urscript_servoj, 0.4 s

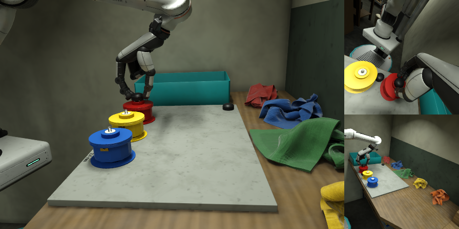R joints -34 32 71 -36 141 157, 450 322 905, 0 -1 -100, -100 -8 0, 34, tips 20 37 177, 33 92 178, 8 92 178, -14 59 81, -31 59 73. Torso joints 355. Base. Camera 898 -397 1095, -40 87 -30, 92 40 -5
servoj([-0.5978, 0.5657, 1.2399, -0.6341, 2.4541, 2.7349])
rq_move(191)
set_thumb([0.020, 0.037, 0.177])
set_index([0.033, 0.092, 0.178])
set_middle([0.008, 0.092, 0.178])
set_ring([-0.014, 0.059, 0.081])
set_little([-0.031, 0.059, 0.073])
set_torso([0.355])
set_base([0.000, 0.000, 0.0000])

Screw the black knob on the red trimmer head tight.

servoj([-0.6306, 0.5773, 1.2188, -0.7761, 2.5350, 2.5109])
rq_move(167)
set_thumb([0.021, 0.029, 0.177])
set_index([0.033, 0.102, 0.178])
set_middle([0.008, 0.103, 0.178])
set_ring([-0.014, 0.058, 0.084])
set_little([-0.031, 0.058, 0.075])
